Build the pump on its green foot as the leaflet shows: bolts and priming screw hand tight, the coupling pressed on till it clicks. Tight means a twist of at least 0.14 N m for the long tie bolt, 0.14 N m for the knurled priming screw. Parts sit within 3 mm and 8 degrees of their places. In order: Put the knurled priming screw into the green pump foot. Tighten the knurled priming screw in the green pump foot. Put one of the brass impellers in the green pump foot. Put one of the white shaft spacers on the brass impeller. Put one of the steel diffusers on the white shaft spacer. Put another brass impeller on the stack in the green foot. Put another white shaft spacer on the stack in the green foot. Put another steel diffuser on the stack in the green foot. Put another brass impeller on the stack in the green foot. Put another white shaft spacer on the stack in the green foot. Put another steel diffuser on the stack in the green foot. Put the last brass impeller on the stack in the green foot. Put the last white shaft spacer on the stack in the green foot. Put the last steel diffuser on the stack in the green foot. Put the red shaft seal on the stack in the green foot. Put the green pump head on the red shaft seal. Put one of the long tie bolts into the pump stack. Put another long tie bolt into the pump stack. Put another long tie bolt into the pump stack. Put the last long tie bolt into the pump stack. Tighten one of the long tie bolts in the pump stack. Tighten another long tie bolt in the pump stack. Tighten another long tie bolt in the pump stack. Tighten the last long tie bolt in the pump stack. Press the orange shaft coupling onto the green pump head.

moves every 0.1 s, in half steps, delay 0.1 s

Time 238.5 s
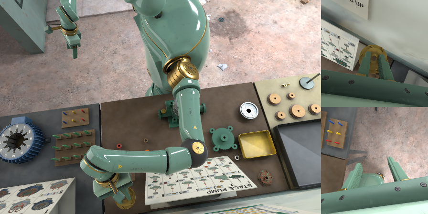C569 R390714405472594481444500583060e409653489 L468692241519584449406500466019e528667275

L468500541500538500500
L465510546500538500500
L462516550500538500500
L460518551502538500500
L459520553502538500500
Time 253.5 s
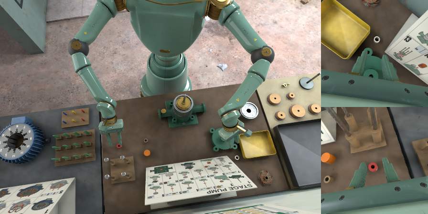C569 R445760299510571430401500486038e408693397 L591755293531585456417501444034e606692378

L532524446497492499500
L518514466497496499500
L505504483
L500498494
L497498499498500501500
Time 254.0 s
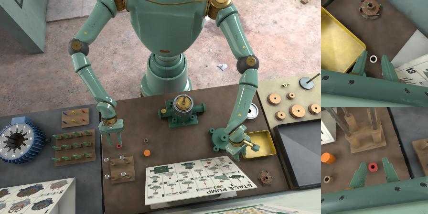C569 R445760299510571430401500486038e408693397 L597760283533584457421501439034e597696374

hold
L498500501
L498512501
L497526499
L497534499
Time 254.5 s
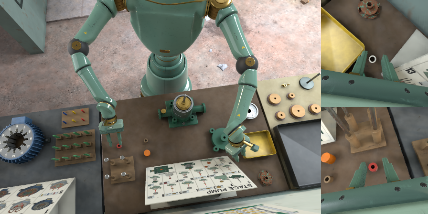C569 R445760299510571430401500486038e408693397 L597763282533584457421500439034e595697374

L498534501
L501528502
L501524502
L500514500
L500508500
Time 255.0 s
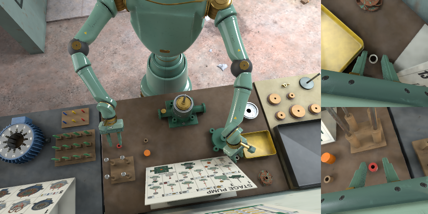C569 R445760299510571430401500486038e408693397 L597770282533584457421500439034e591701374

hold
hold
hold
L501500502500500500466
hold
hold
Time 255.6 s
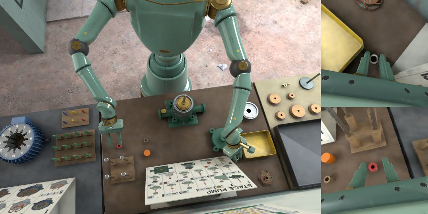C569 R445760299510571430401500486038e408693397 L597771282533584457421500439020e591702374

hold
L500488500
L498470501
L492444507e535462503
L481420519500504500500e556446510
L464410536500508500500
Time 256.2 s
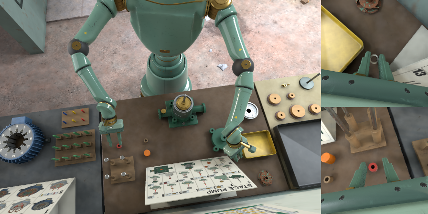C569 R445760299510571430401500486038e407693397 L596763283533584456420500439019e598695375

L446416551501514502500
L434426561503516501500
L429430565503516501500
L427430565502516499500
L429430563502518499500
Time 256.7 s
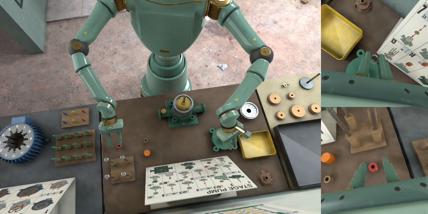C569 R445760299510571430401500486038e407693397 L580742297527584452413499450019e611684380

L429432563502518499500
L429432565503516501500e506458504
L427430565503516501500
L427430564502516499500
L427430564502518499500
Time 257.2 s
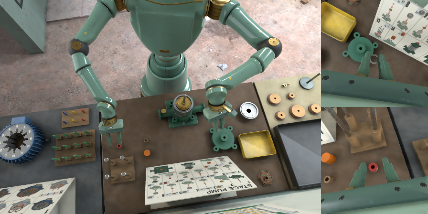C569 R445760299510571430401500486038e407693397 L562724314519584449407499464019e612674381

L427430565502518499500
L434434572501518502500
L446440582500518500500
L468456591502518499500
L497478596502518499500
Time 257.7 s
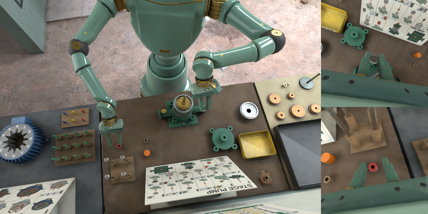C569 R445760299510571430401500486038e407693397 L546708333511583446402500480019e611664383

L516494583503514501500
L518500559503510501500
L509500533
L503500514
hold
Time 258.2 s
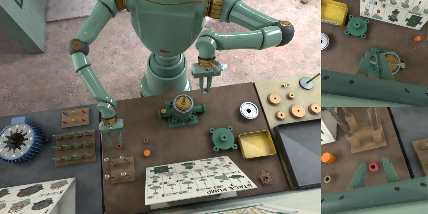C569 R445760299510571430401500486038e407693397 L549707348506584446401500489019e618663388

hold
hold
L487500500
L473500497
L453502493
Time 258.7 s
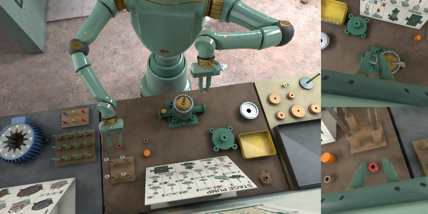C569 R445760299510571430401500486038e407693397 L547707348506584446401500489019e616662386

L439504489
L435506491
L442504492
L453502493498502501500
L465502495
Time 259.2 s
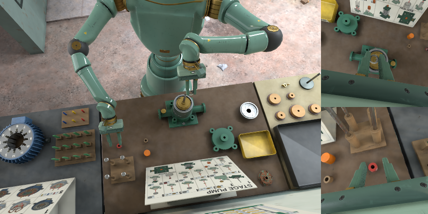C569 R445760299510571430401500486038e407693397 L532708346506584446401500489019e601659378

L476500498
L485500499500500500500
L494504500
L498510501
L501516502
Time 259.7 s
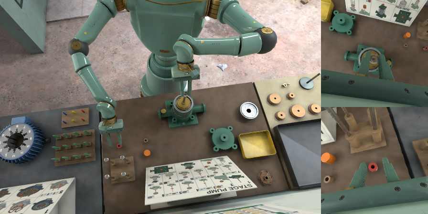C569 R445760299510571430401500486038e407693397 L528709345506584446401500489019e598659377

L501518502
L501512502
hold
hold
hold
L500516500
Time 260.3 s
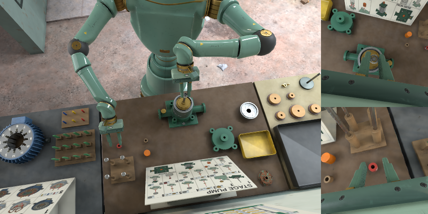C569 R445760299510571430401500486038e407693397 L528712345506584446401500489019e598661376

L500534500
L501548502
L501554502
L501552502
L501546502
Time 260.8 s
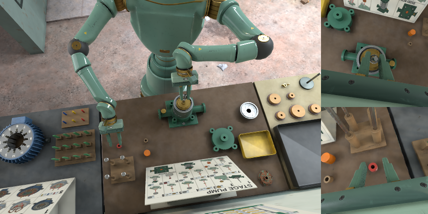C569 R445760299510571430401500486038e407693397 L528723345506584446401500489019e597669374

L501536502
L501528502
L500518500
L500510500500500500515
L501504502
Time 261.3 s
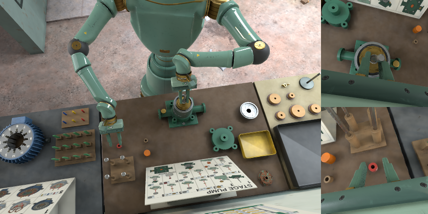C569 R445760299510571430401500486038e407693397 L528731345506584446401500489019e597673373

hold
hold
L499496503
L498488513
L499478528
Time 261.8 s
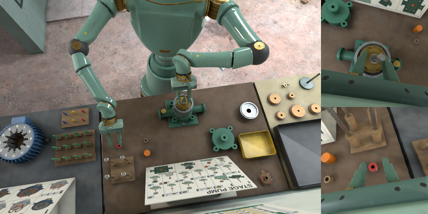C569 R445760299510571430401500486038e407693397 L528730346506584446401500489034e597672373

L506466542
L520458546500502500540
L553464530500504500540
L584476509500506500540
L602484496502506499540
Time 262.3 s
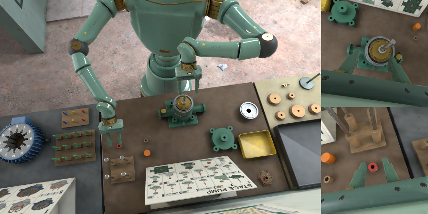C569 R444760299510571430401500486038e407693397 L538722354504584445400499492075e608667380

L607490490502506499535
L606496489500506500500
L607508490500506500500
L603522492500506500500
L600534491499508498500
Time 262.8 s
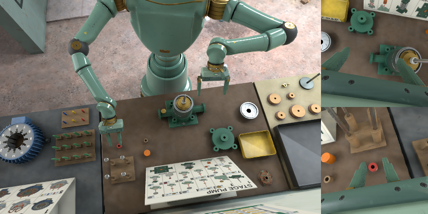C569 R445760299510571430401500486038e407693397 L565723350500584446400499498110e634677403

L596546490499508498500
L590556492500506500500
L588560493500506500500
L587562493500506500500
L587562493498506501500
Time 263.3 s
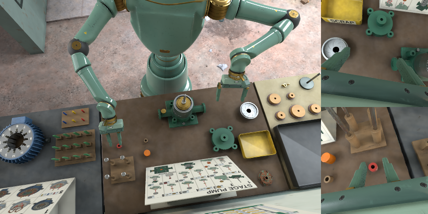C569 R445760299510571430401500486038e407693397 L589737347497584446400500504110e644682426

L587562493498506501500
L587562493499508498500
L587562493499508498500
L582558493500506500500
L572552494500504500500
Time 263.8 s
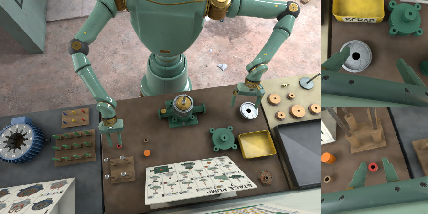C569 R445760299510571430401500486038e407693397 L612754345494584446401500511110e646683435

L552536497500504500500
L533522497
L515510499
hold
hold
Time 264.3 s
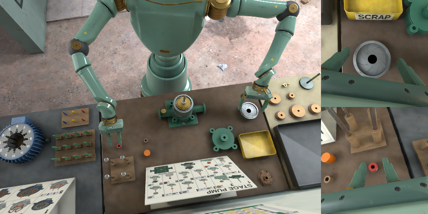C569 R445760299510571430401500486038e407693397 L620760344493584446401500513110e646683436

L501498502
hold
L500500500
L500510500
L500522500
L501530502
L501532502
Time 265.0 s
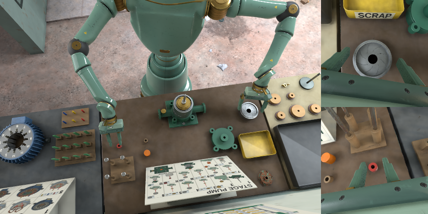C569 R445760299510571430401500486038e407693397 L620763344493584446401500513110e646683434

L501528502
L500520500
L500512500
L499508503
hold
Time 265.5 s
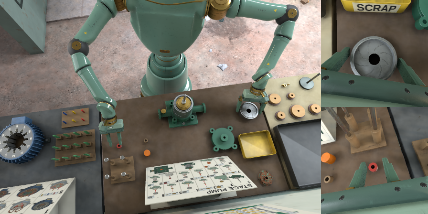C569 R445760299510571430401500486038e407693397 L620769344493584446401500513110e646684432

hold
L500498500
L500498500498500501460
L500498500498500501460
L501500502500500500460
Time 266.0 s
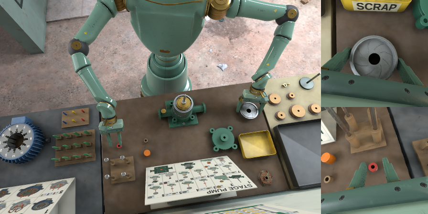C569 R445760299510571430401500486038e407693397 L620769344493584446401500513096e646684432

L501500502500500500490
L501490502500500500490
L501474502500500500490
L491446499
L478418499500502500500
L458404500500504500500
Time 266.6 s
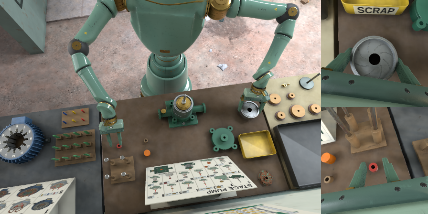C569 R445760299510571430401500486038e407693397 L619762344493584446401500513096e646683435

L436408499500506500500
L422420500500508500500
L413424499498510501500
L413424499498510501500
L413424499498508501500
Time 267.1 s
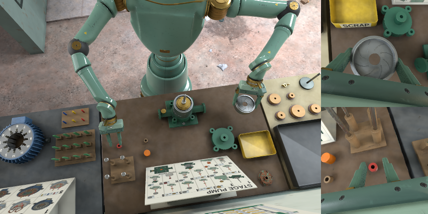C569 R445760299510571430401500486038e407693397 L601741344490584447402500519096e646682433

L411424501500508500500
L411424499500508500500e489492443
L411424499500510500500e483484434
L413424499498510501500e476478432
L413426500498508501500e471474430
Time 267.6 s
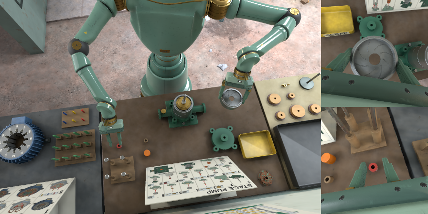C569 R445760299510571430401500486038e408693397 L579722345486584448404500526096e642679418

L411428501500508500500e466470427
L407434501500510500500e456466422
L401446501498510501500e447464421
L394462501498510501500e439462422
L392476501500508500500e431466422
